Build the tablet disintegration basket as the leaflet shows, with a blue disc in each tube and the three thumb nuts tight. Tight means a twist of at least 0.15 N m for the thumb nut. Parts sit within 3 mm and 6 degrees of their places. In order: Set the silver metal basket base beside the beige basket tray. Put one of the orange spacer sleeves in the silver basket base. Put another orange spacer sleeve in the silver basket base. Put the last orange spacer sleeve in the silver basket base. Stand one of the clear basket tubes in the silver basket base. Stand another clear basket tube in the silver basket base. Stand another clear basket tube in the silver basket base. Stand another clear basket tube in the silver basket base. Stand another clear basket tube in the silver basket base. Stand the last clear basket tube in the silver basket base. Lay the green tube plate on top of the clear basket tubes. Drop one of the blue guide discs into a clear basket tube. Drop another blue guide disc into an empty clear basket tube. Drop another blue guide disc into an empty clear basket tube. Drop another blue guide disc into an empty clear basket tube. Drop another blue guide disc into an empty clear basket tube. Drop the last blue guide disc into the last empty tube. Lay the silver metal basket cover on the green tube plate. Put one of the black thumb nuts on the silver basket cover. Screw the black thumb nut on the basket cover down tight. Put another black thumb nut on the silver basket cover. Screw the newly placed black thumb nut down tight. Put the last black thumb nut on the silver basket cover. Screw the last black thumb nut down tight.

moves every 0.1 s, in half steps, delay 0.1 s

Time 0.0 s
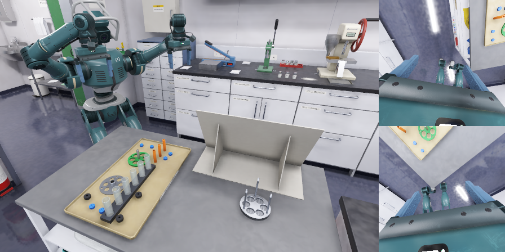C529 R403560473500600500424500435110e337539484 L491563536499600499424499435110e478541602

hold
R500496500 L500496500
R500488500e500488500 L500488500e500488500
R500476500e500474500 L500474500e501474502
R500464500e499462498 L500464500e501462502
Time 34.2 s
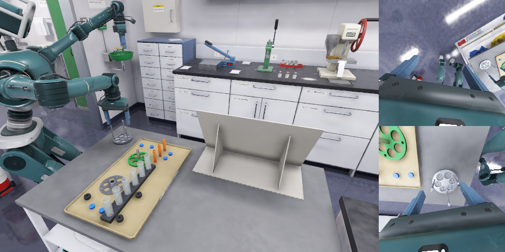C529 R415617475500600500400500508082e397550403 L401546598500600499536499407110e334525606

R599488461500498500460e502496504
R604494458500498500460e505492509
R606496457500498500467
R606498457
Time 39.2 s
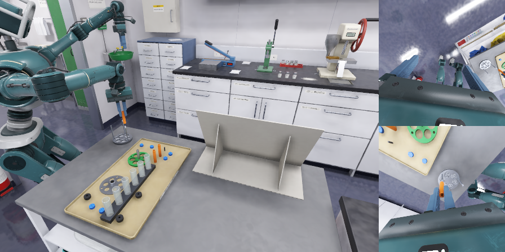C529 R422606476500600500407500463011e397546405 L401546598500600499536499407110e334524606

hold
hold
R502508499
R502518499
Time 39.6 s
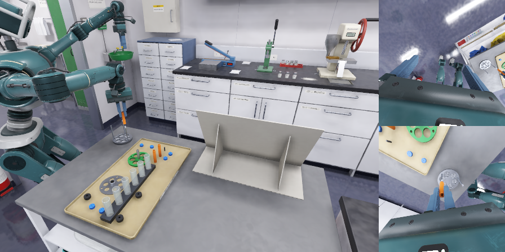C529 R422607476500600500407500463011e397547405 L401546598500600499536499407110e334524606

R502522499
R500524500
R500534500
R500546500
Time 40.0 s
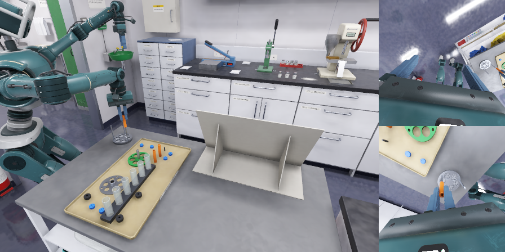C529 R422613476500600500407500463011e397549405 L400546598500600499536499407110e334524606

R500556500
R500560500
R500556500
R500550500
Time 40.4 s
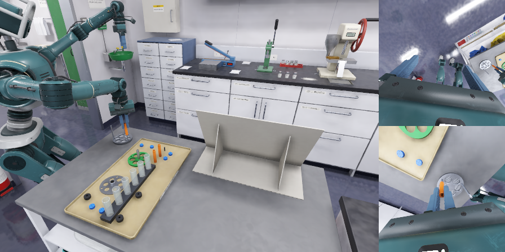C529 R422624476500600500407500463011e398552406 L401546598500600499536499407110e334524606

R498536501
R500522500
R500510500
R500504500
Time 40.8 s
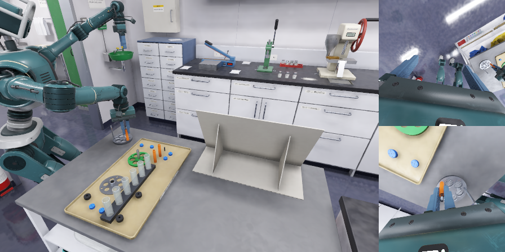C529 R422631476500600500407500463011e399556407 L401546598500600499536499407110e334524606

hold
hold
R500500500498498501515
R500500500498498501511
R500500500500500500500
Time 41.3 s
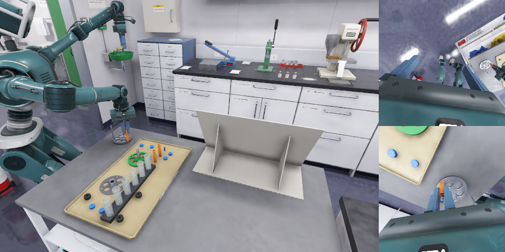C529 R422631476500600499407500462020e399556407 L401546598500600499536499407110e334524606

hold
R500496500
R500484500
R502466499e497478499
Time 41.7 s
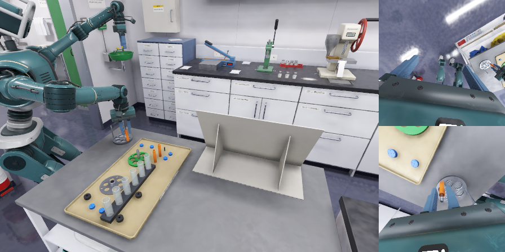C529 R422630476500600500407500463022e399555407 L401546598500600499536499407110e334524606

R502438499e494470492
R506420495500502500500e491470491
R535434476500508500500
R566462453500516500500 L500500500
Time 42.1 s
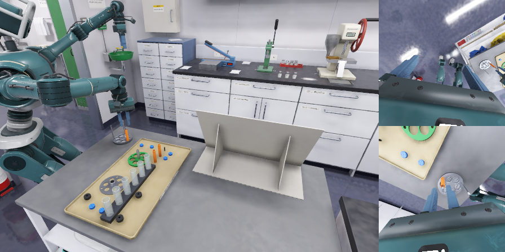C529 R425616474500600500406500465022e397550404 L400547598500600499536499407110e334525606

R584482439500524500500
R585492438500528500500
R585496438500530500500
R587500438500532500500
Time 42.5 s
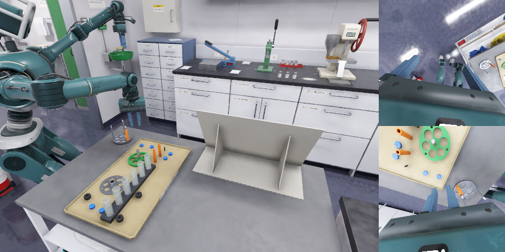C529 R441613463500600500402500481022e396550402 L400546598500600499536499407110e334525606

R587504438499532498500
R585508438499530498500e515502521
R581516443499526498500e519504528
R573524449499522498500
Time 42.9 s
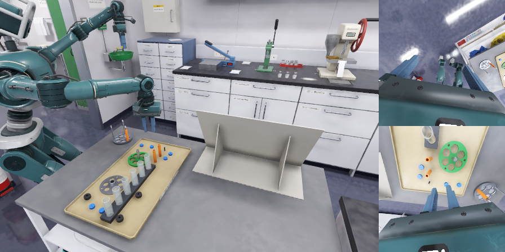C529 R459614449500600501400500504022e398551405 L401546598500600499536499407110e334525606

R544532468499514498500
R515534490499506498500
R502524499
hold
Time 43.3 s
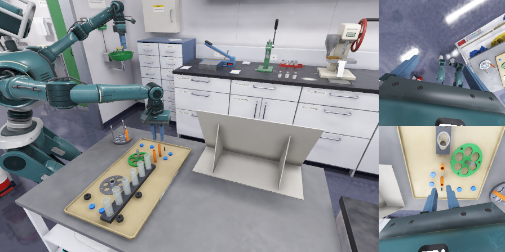C529 R467620444500600500401500513022e401554409 L401546598500600499536499407110e334525606

R501502502500500500500
hold
hold
R498512501
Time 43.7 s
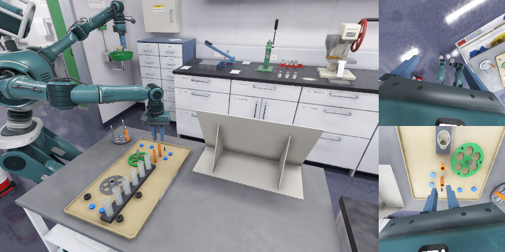C529 R467621444500600500401500513022e401554410 L401546598500600499536499407110e334525606

R497524499498500501500
R497530499
R500530500
R500530500
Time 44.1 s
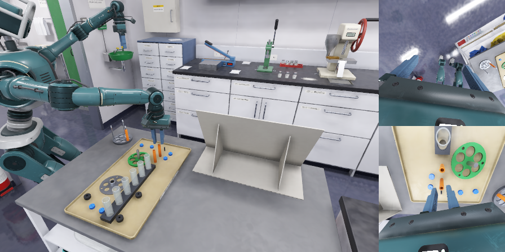C529 R467626444500600500401500513022e401556410 L401546598500600499536499407110e334525606

R500528500
R500524500
R500522500
R500512500
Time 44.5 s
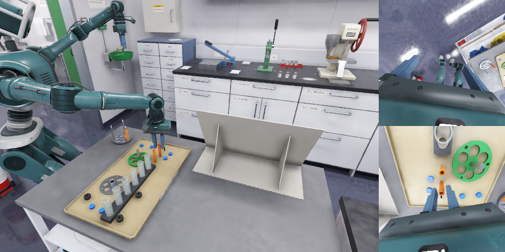C529 R467632444500600500401500513022e401558411 L401546598500600499536499407110e334525606

R500504500
hold
hold
R500500500500500500486
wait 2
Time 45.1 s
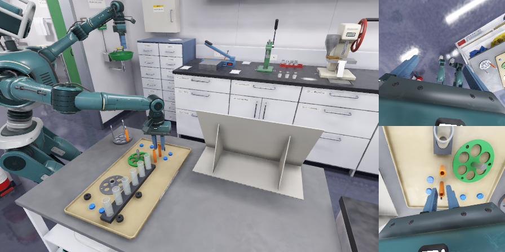C529 R467633444500600500401500513015e402559411 L401546598500600499536499407110e334525606

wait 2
R500500500500500500496
R500490500
R500474500
R496450502
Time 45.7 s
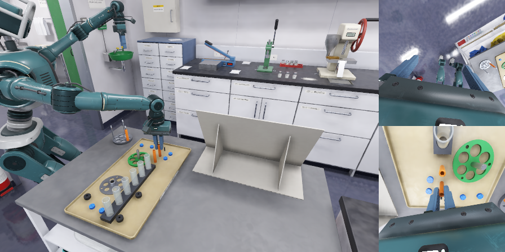C529 R467631444500600500401500513012e401558411 L401546598500600499536499407110e334525606

R488426508500502500500
R469418518501506502500
R442430532501510502500
R421448543500512500500e474472462
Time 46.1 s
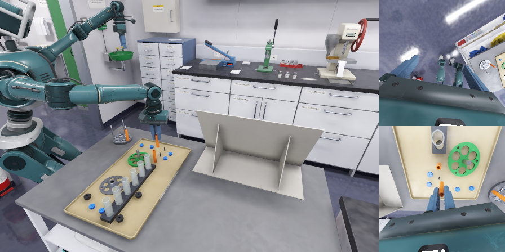C529 R462616447500600500401500516012e398552405 L401546598500600499536499407110e334525606

R410460548500514500500e476476467
R406468550501518502500e480482474
R405474551501518502500
R406478553501518502500
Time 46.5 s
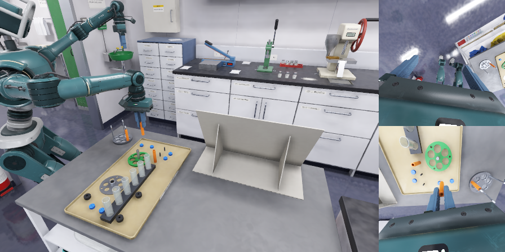C529 R445608455501600500403501525012e394548400 L400546598500600499536499407110e334524606

R404480554501520502500
R403484552499520503500
R402488554499518503500
R404492554501514502500e508484516
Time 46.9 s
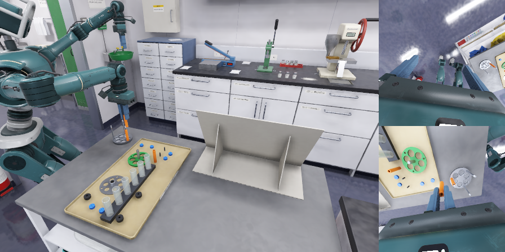C529 R425604466501600499408501538012e392547398 L400546598500600499536499407110e334524606

R407498552501512502500
R426508540501510502500
R456520525501506502500
R480522510501504502500
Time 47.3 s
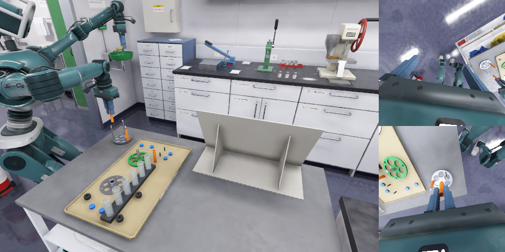C529 R405604477500600499412501547012e395544403 L400546598500600499536499407110e334524606

hold
R500504500
hold
hold
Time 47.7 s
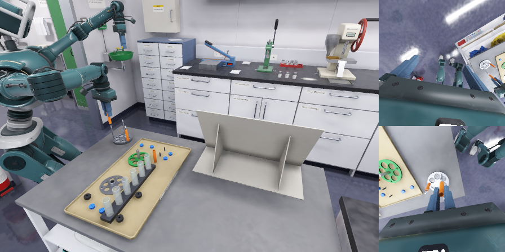C529 R404607477500600500412500548012e395545403 L401546598500600499536499407110e334524606

R500510500
R500518500
R498522501
R500522500
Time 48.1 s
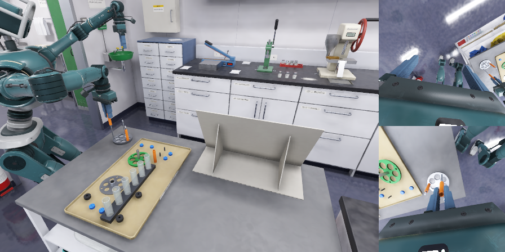C529 R404610477500600500412500548012e396546403 L401546598500600499536499407110e334524606

R500534500
R500548500
R500556500
R500558500e507516510
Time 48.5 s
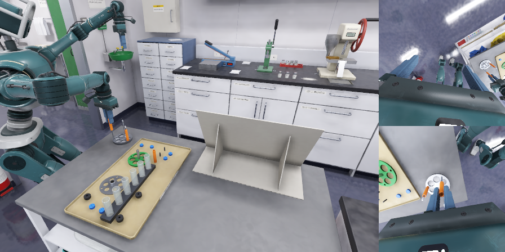C529 R404618477500600500412500548012e397549404 L401546598500600499536499407110e334524606

R500556500
R500550500
R500536500
R500522500
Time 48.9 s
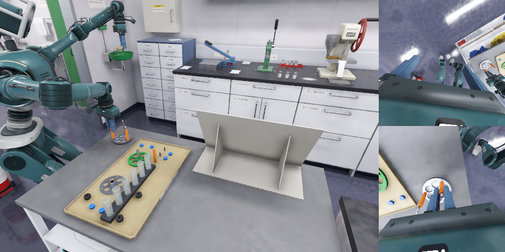C529 R404630477500600500412500548011e398553405 L401546598500600499536499407110e334524606

R500510500499500498500
hold
hold
R500500500500500500515
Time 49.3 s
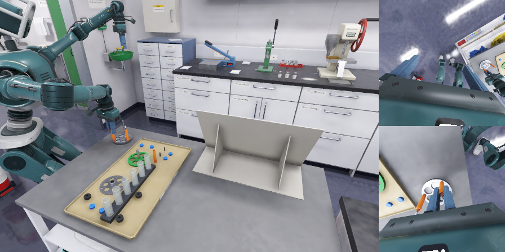C529 R404631477500600499412501548011e399554406 L401546598500600499536499407110e334524606

R500500500500500500511
hold
hold
R500498500
R500484500
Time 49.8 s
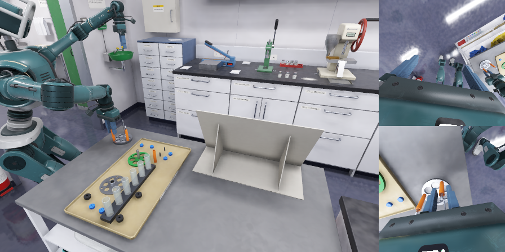C529 R404631477500600499412501548022e399554406 L401546598500600499536499407110e334524606

R500464500
R502438499
R508422494500502500500
R536436473500512500500
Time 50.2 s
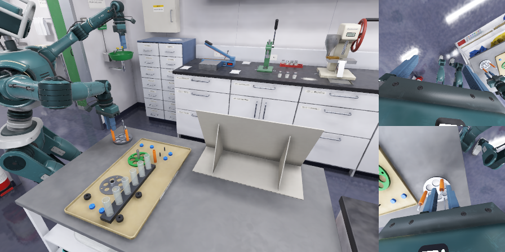C529 R404621477501600499412501548022e397550403 L401546598500600499536499407110e334524606

R565462451501522502500e473488464
R576484441501530502500
R575492444500534500500
R569496447499536498500
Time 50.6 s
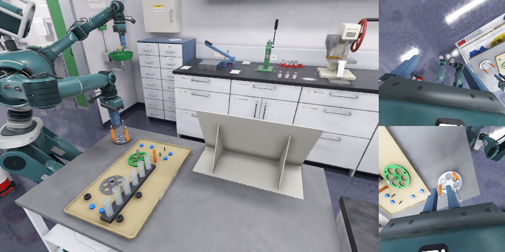C529 R415614469500600500420500560022e392549398 L401546598500600499536499407110e334524606

R567498450499538498500
R561498453500538500500
R560498454500536500500
R560500454499536498500
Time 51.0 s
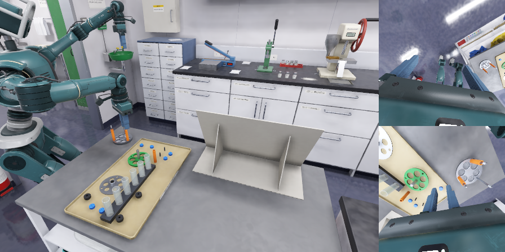C529 R431613457500600500442499582022e390550394 L401546598500600499536499407110e334524606

R560502456499536498500
R560502456500536500500
R562504455500536500500e507492510
R565504451499536498500e512494514
